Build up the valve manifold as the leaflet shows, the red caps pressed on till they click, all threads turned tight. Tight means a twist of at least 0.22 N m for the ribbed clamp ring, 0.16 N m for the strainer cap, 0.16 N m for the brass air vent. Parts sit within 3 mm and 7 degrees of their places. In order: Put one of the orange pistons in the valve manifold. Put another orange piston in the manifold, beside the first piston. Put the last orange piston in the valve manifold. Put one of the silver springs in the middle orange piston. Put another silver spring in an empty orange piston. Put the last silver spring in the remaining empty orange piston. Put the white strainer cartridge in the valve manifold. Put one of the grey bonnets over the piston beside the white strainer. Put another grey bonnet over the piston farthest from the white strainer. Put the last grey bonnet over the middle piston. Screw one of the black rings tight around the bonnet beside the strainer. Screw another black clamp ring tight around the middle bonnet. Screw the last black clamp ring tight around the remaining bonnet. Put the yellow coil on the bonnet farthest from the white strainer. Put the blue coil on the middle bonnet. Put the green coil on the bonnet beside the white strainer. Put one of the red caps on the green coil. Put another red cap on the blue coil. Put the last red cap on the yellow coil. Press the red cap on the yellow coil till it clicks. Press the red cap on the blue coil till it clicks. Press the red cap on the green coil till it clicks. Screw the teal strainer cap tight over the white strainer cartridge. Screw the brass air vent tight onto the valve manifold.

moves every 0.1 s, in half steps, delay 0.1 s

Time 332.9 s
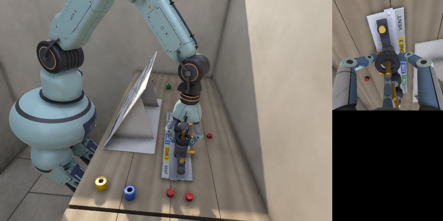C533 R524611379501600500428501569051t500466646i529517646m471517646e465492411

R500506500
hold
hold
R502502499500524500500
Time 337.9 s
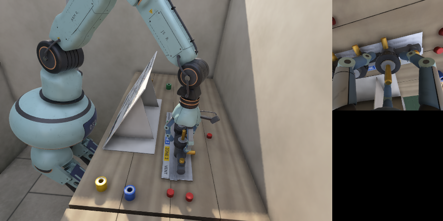C533 R524613379501600499434500425063t500461647i534520646m466520646e466493411

R500500500500396500500
R500500500500394500500
R500500500501394502500
R500500500501396502500
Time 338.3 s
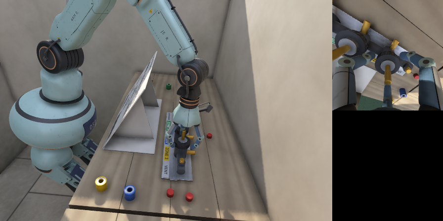C533 R524613379501600499507499400063t500460646i534520646m466520646e466493411

R500500500500396500500
R500500500500396500500
R500500500500394500500
R500500500500394500500
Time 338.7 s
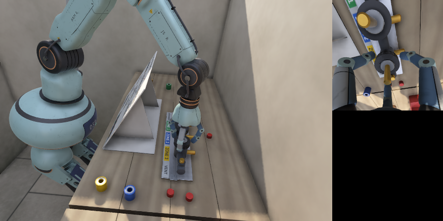C533 R524613379500600500575499434063t500460646i534520646m466520646e466493411

R500500500500396500500
R500500500500396500500
R500500500500396500500
R500500500500396500500
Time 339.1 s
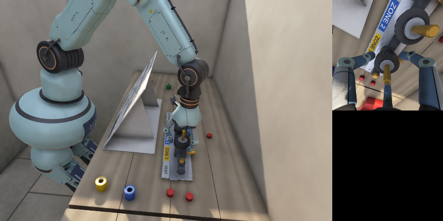C533 R524613379501600500600499506063t500460646i534520646m466520646e466493411

R500500500500396500500
R500500500500394500500
R500500500500396500500
R500500500498408501500
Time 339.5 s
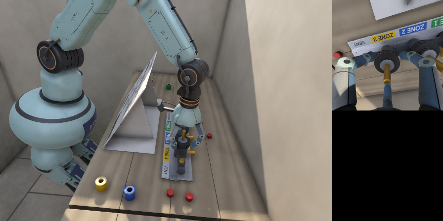C533 R524613379501600500567500575063t500460646i534520646m466520646e466493410

R500500500498424501500
R500500500500456500500
hold
R500500500500498500500
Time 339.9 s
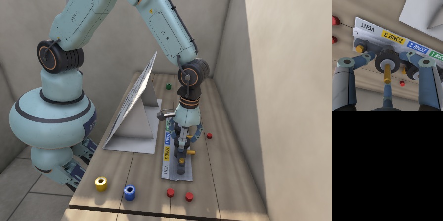C533 R524613379500600500518500598063t500460646i534520646m466520646e466493411

hold
Rt500505500i496498500m504498500
hold
Ri496498500
Rt500504500i501500500m503498500
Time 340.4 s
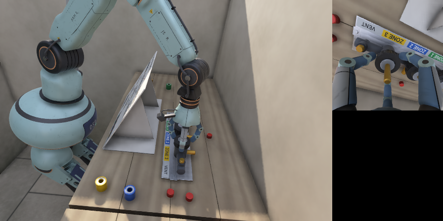C533 R524613379500600500517500598058t500463646i532519646m468519646e466493411

Rt500504499i495497499m504497499
Rt500511497i485491495m513492496
Rt500518494i476486490m522487491
Rt500519493i475485489m522487490
R500500500500504500500
R500500500500526500500m521489491
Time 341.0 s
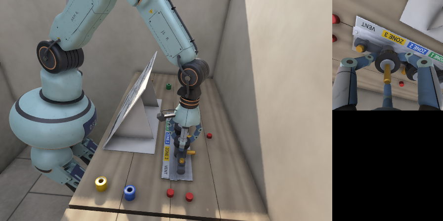C533 R524613379500600500517500598052t500466646i530518646m472516646e466494411

R500500500500550500500
R500500500500576500500i476486490
R498500501500594500500
R498500501500604500500
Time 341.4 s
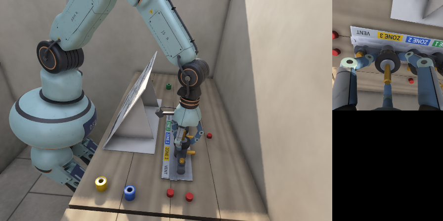C533 R524613379500600499550500587051t500466646i530518646m473516645e466494410

R501500502500604500500
R501500502500604500500
R499500503500604500500
R501500502500604500500
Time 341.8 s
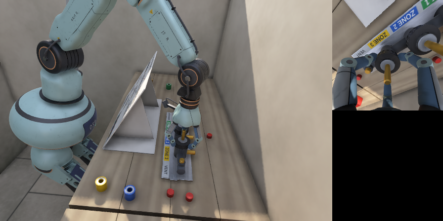C533 R524614379500600499596500527051t500466646i530518646m472516646e466494410

R501500502500604500500
R501500502500604500500
R501500504499604498500i478485490
R501500504499606498500
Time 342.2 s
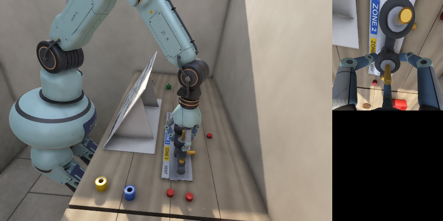C533 R524614379500600499588500452051t500466646i529518646m472516646e466494410

R501500504502604499500
R503500503502604499500m523489490
R503500503500604500500
R503500503500604500500
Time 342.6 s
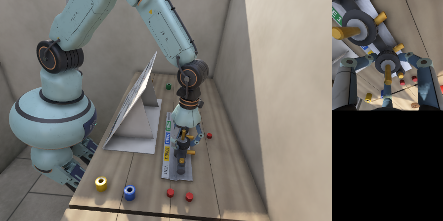C533 R524614379500600500529500404051t500466646i529518646m471516646e466494410

R503500501500604500500
R504500500499606498500
R504500500499604498500
R504500500500602500500
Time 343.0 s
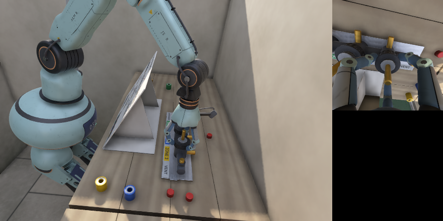C533 R523614379500600500453500412051t500466646i529518646m472516646e466494410

R504500500500604500500
R504500500499604498500
R504500499499602498500
R504500499500592500500
